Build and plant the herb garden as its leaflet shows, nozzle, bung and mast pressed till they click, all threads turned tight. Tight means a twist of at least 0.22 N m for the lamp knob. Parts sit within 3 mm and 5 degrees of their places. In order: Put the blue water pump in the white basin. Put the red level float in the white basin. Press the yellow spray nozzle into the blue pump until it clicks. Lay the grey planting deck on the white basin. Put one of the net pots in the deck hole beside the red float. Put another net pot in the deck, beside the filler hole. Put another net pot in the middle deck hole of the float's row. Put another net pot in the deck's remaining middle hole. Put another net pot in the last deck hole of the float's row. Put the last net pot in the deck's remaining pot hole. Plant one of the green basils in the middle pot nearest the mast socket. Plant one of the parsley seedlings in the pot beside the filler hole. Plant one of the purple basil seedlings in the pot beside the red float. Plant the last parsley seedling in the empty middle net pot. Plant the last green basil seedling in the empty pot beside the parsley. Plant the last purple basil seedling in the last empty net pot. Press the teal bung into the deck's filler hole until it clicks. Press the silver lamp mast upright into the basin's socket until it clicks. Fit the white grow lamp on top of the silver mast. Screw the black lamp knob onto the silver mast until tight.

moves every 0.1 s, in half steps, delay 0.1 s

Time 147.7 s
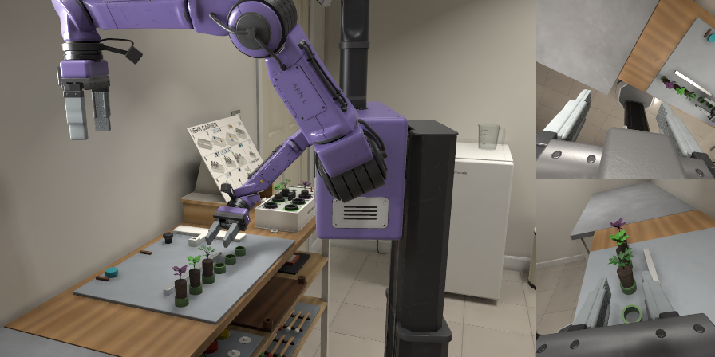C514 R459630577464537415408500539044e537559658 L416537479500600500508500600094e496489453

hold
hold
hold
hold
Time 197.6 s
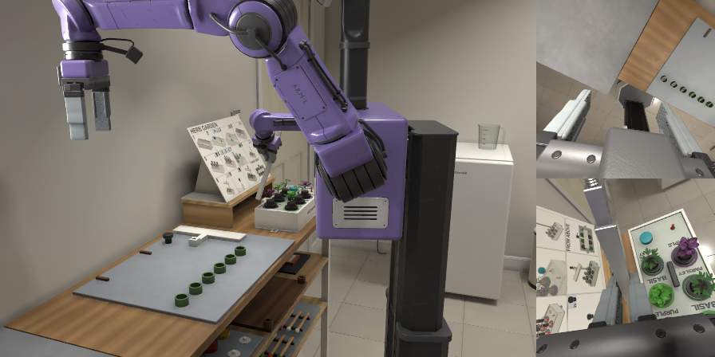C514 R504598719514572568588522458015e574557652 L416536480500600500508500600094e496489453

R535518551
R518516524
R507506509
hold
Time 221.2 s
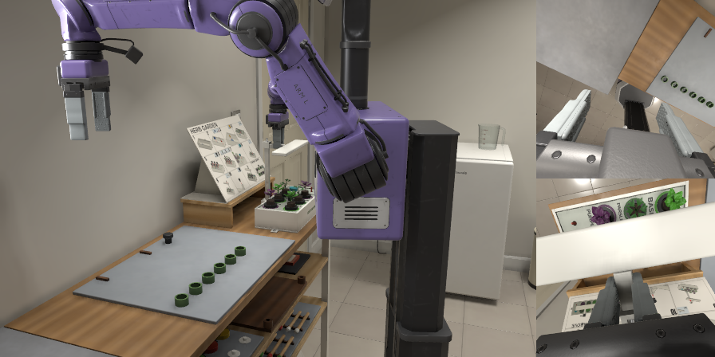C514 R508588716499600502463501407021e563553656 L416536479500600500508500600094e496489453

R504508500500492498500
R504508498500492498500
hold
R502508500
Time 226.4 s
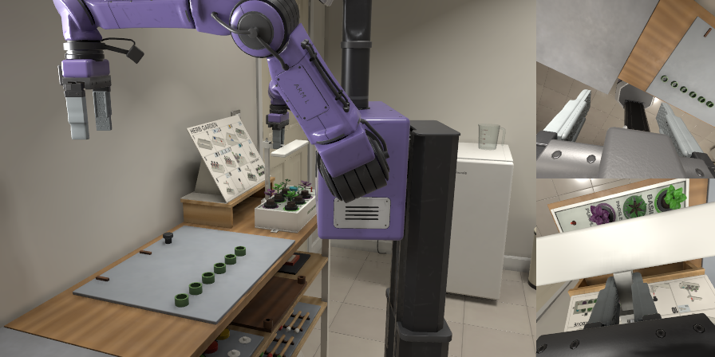C514 R507588716498600503460502408021e564553656 L417536479500600500508500600094e496489453

R494508505
R498508502500494502500
R500508498500494500500
R502508496
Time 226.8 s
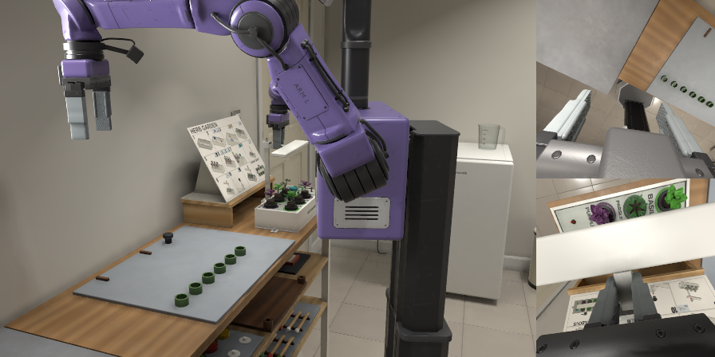C514 R507588716497600503462502408021e565553656 L417536479500600500508500600094e496489453

R496508502500494498500
R494506503500498498500
R494506505500500498500
R494506503500506498500
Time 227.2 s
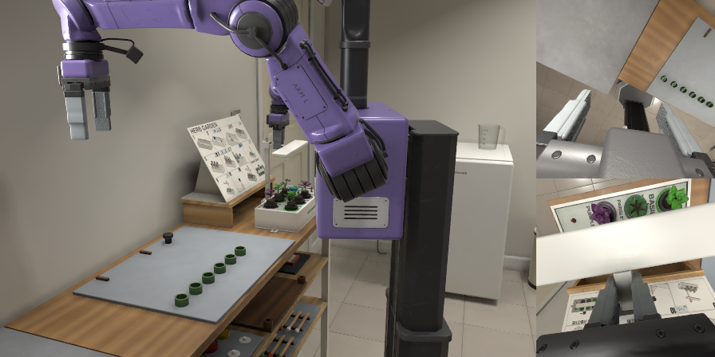C514 R508588716497600503463502407021e565553656 L417536479500600500508500600094e496489453

R496506504500508500500
R498506504500510500500
R500506504
R502508504500504500500
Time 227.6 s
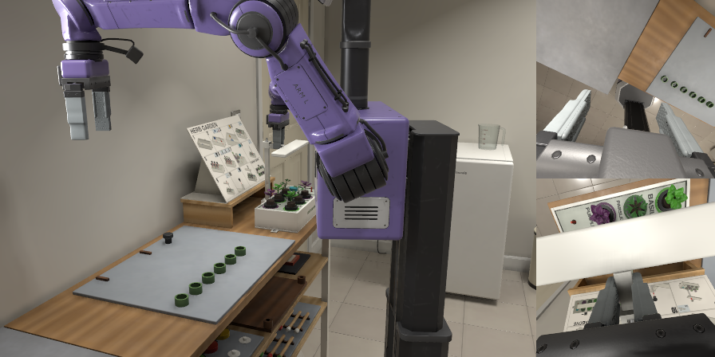C514 R507588716497600504460502408021e565553656 L417536479500600500508500600094e496489453

R502508504500500500500
R504508502500496500500
R502508504
R502506504
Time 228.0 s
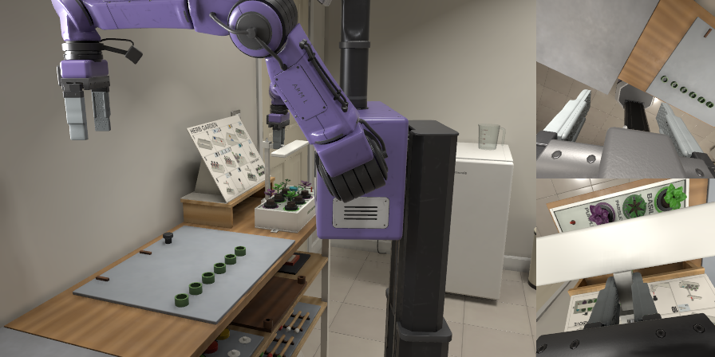C514 R508588716497600504461502408021e566553655 L416537479500600500508500600094e496489453

R502506504500498498500
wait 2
R500508502
R500508502500498498500
R502506502
R506506503
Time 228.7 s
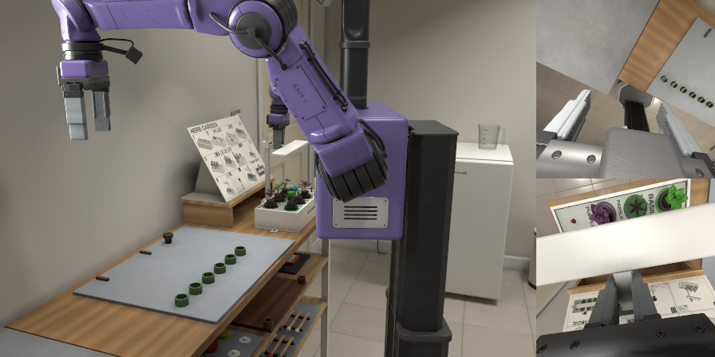C514 R508588716497600504462502407021e566553655 L416537479500600500508500600094e496489453

R506506501
R508508499
hold
R510506497
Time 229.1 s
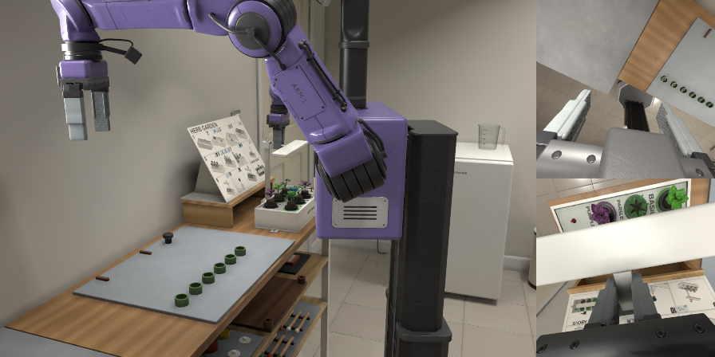C514 R508588716496600504462502407021e566553655 L416537479500600500508500600094e496489453

R512506497
R514506495
R513506493
R515506493
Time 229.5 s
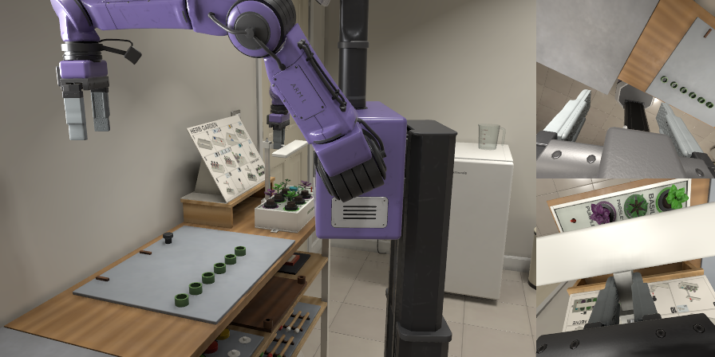C514 R508588716496600504462502407021e567554655 L416537480500600500508500600094e496489453

R510504495500500498500
R506504499500500500500
R506504499500502500500
hold
R504502502
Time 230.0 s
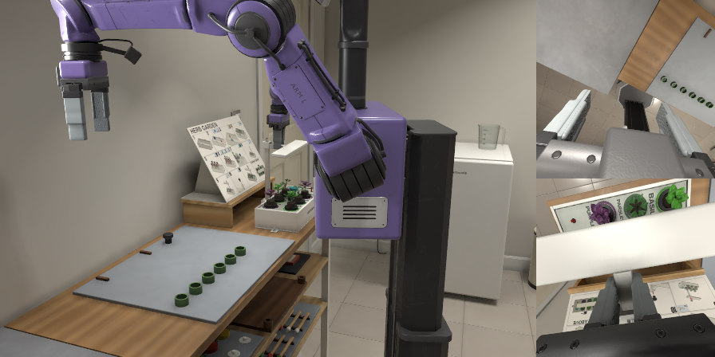C514 R508588716496600504462502408021e567554655 L416537479500600500508500600094e496489453

R502500504
R500498504502502500500
R499498506
R499500506
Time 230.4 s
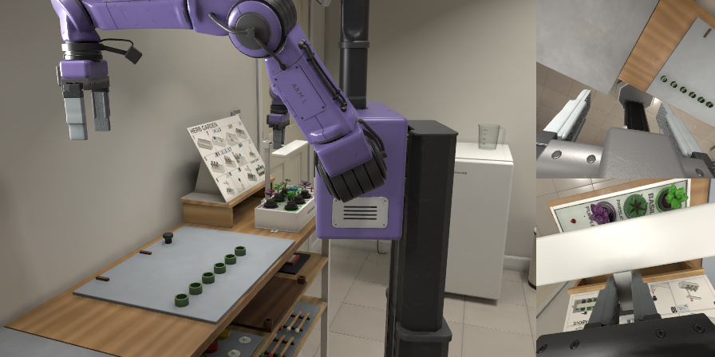C514 R508588716497600504461503408021e566553655 L416537479500600500508500600094e496489453

R498504504502500502500
R498506504502496502500
R498510504500494502500
R498510504500494502500
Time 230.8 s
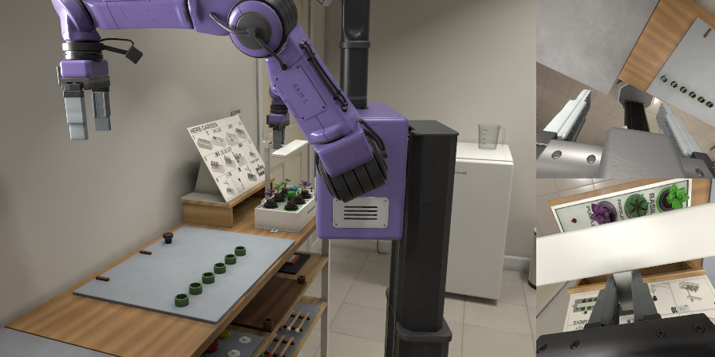C514 R508588716496600504463503407021e566553655 L416536479500600500508500600094e496489453

hold
R498508502
R498506500
R496506500
R494506499
hold
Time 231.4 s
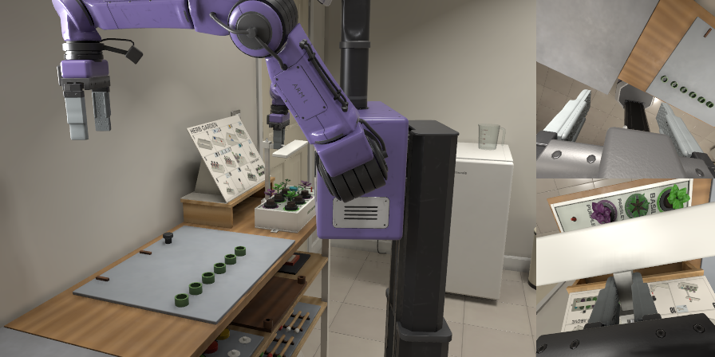C514 R508588716496600504464503407021e566553655 L416536479500600500508500600094e496489453

R492506497
hold
R488506497
R486506497
R486506499
hold
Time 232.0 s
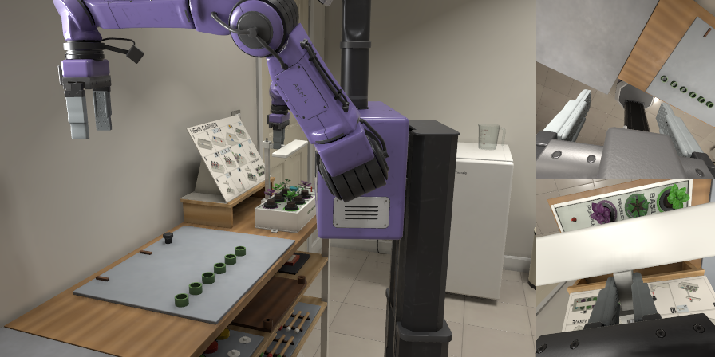C514 R508588716496600505463503407021e566553655 L417536479500600500508500600094e496489453

R484504499
hold
R484506499
R486506499500502502500 L494502501
R490506501500506502500
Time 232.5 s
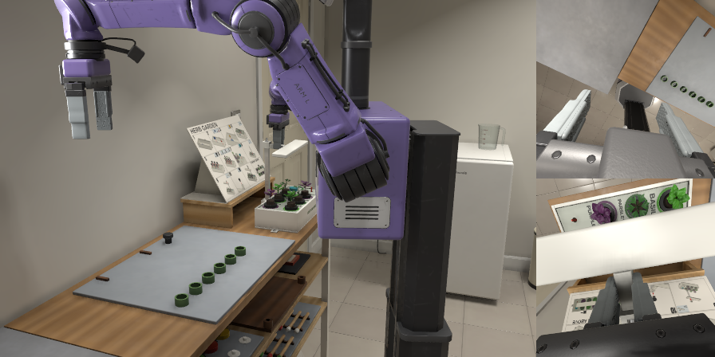C514 R507588716497600504463503407021e565553656 L417536479500600500508500600094e496489453

R494506501500510502500
R498506500500510502500 L492504503
R502506502500510502500 L494502505
R504506502
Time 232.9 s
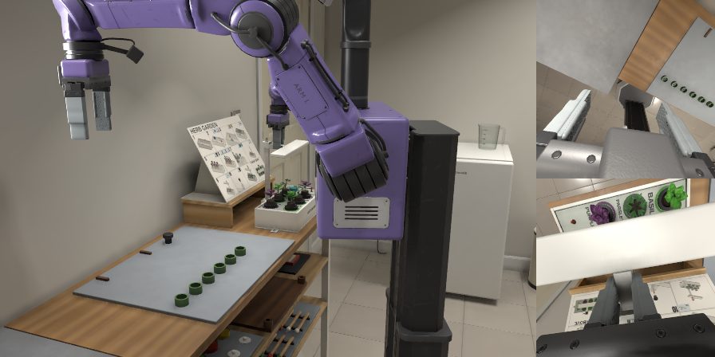C514 R507588716497600505459503409021e566553655 L417536479500600500508500600094e496489453

R506506501
R506506501500502502500
R506506501 L498500504
R508506503
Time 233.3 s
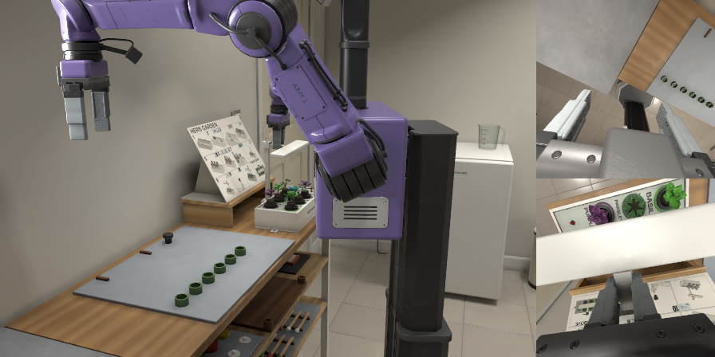C514 R507588716496600504459503409021e567553655 L416537479500600500508500600094e496489453

hold
hold
hold
hold
R502500502500500500500 L504498502 B500500500
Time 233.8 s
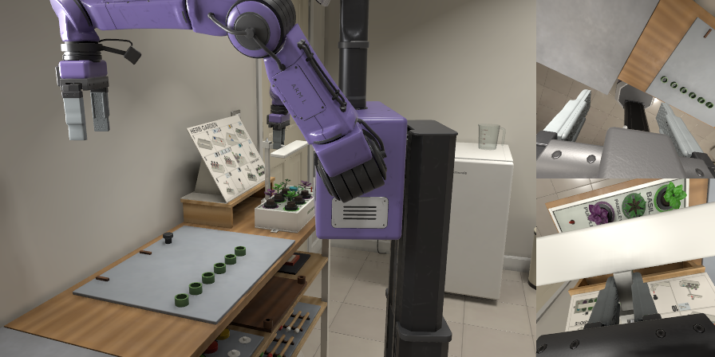C514 R507588716496600504459502409021e567553655 L416537479500600500508500600094e496489453

hold
hold
hold
R502500500500500500500
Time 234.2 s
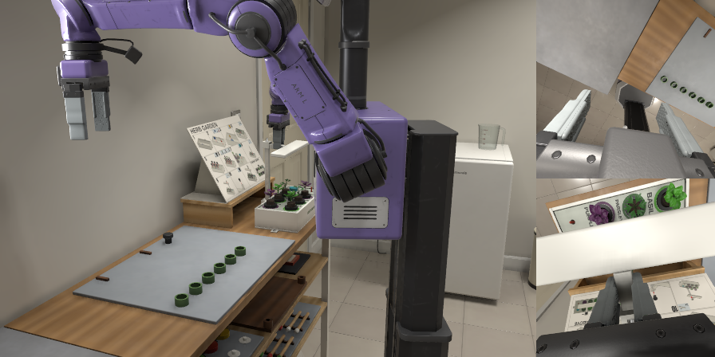C514 R508588716496600504460502408021e566553655 L416537480500600500508500600094e496489453

hold
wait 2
R502500500500500500515
hold
hold
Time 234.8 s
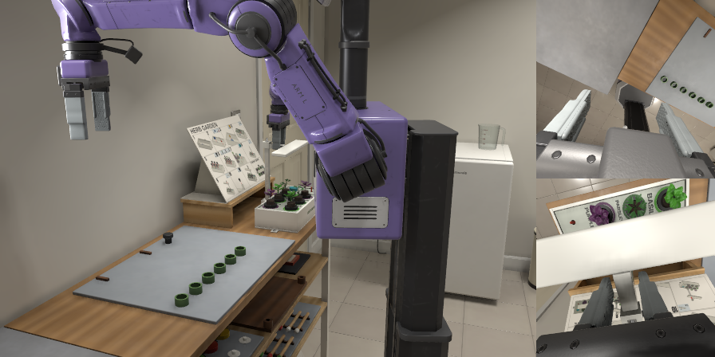C514 R508588716497600504460502408036e566553655 L416536480500600500508500600094e496489453

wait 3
R502478500502504502500
R502456496
R481440468502494500500
R452442434500480500500
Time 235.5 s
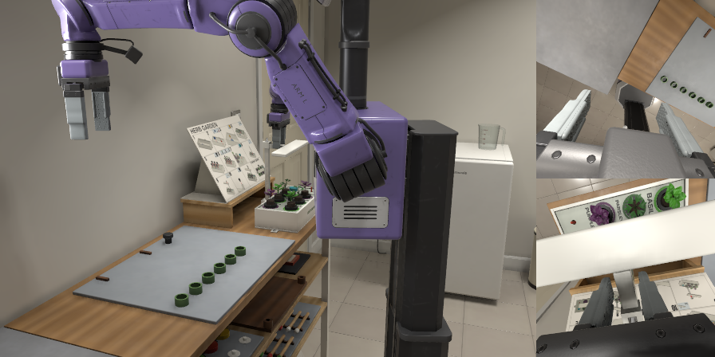C514 R508585716496600505459502409036e566552655 L416536480500600500508500600094e496489453

R423474401500462498500
R403512382498448498500
R392548373498438496500
R386568372498430496514
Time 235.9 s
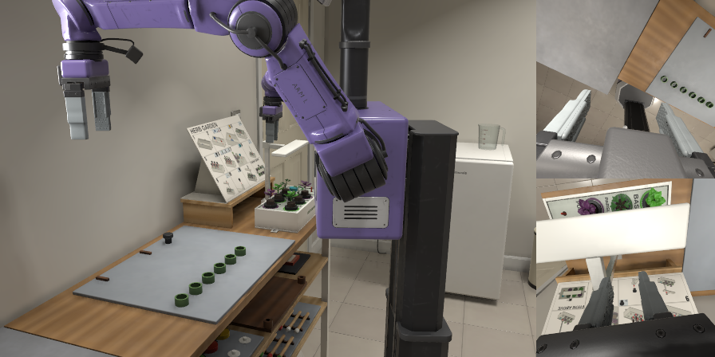C514 R499580705496600505472503404036e566552655 L416536479500600500508500600094e496489453

R382576374498422496500
R380578376498416498500
R378578379498412498500
R375578383498410498500
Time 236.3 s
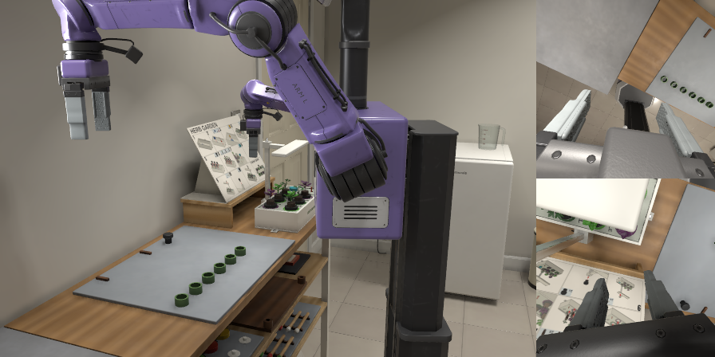C514 R482591686497600502510503401050e561552657 L416536480500600500508500600094e496489453

R371578385498408498500
R369580390498408498500
R366580394500408500500
R364580398500410500500
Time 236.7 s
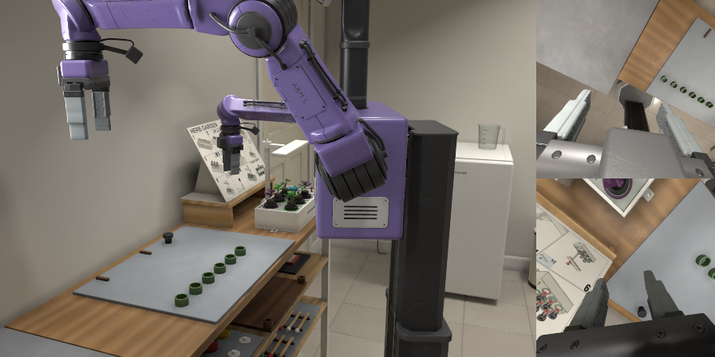C514 R460604668498600500558501419050e542550659 L416536480500600500508500600094e496489453

R360578402500414500500
R359578405500418500500
R355580409500426502500
R358586415502432502500e350524438
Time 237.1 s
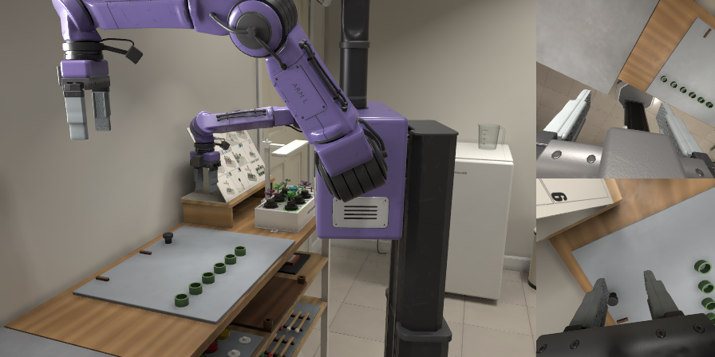C514 R440615653500600499587500451050e520550655 L416536480500600500508500600094e496489453

R364598422502444502500e355540425
R379610433500454502500
R411610450500470504500
R443600469500482504500
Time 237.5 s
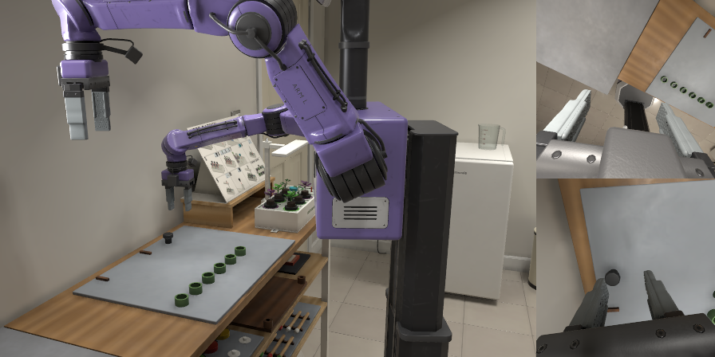C514 R420630642501600499598499479050e499556644 L416536479500600500508500600094e496489453

R470570485
hold
hold
hold
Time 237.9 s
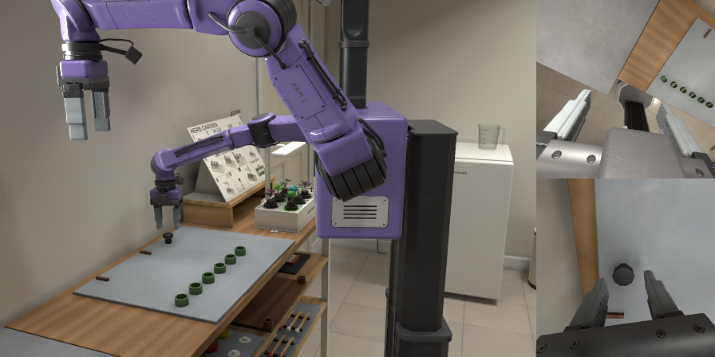C514 R415640639500600499599500484050e495559640 L416537480500600500508500600094e496489453

hold
hold
R500508500500498500500
R500516500
R500530500502498500500
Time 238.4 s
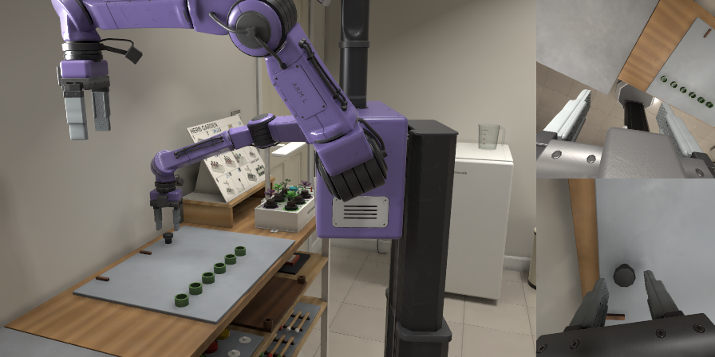C514 R414641639499600499599501484050e495560640 L416537479500600500508500600094e496489453

R500542500502498500500
R498542500
R498536502
R500524500
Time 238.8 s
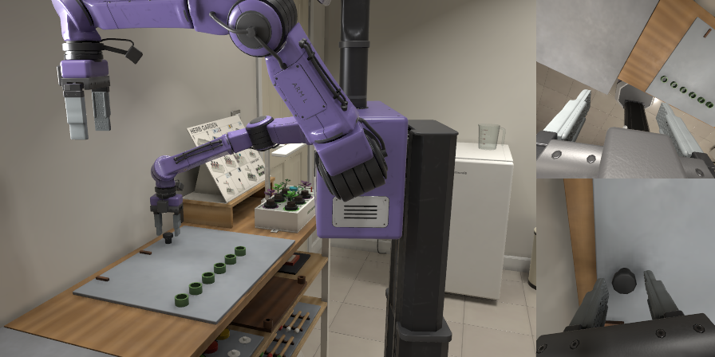C514 R414646639499600500599501485050e494562638 L416537480500600500508500600094e496489453

R500512500
hold
R500500500500500500476
hold
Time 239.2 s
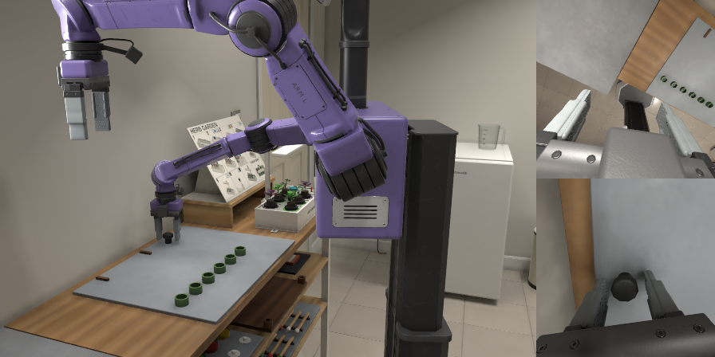C514 R414649639499600500599501485050e493563637 L416536480500600500508500600094e496489453

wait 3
R500500500500500500492
hold
hold
R504476500
R510448503500498500500e522480526
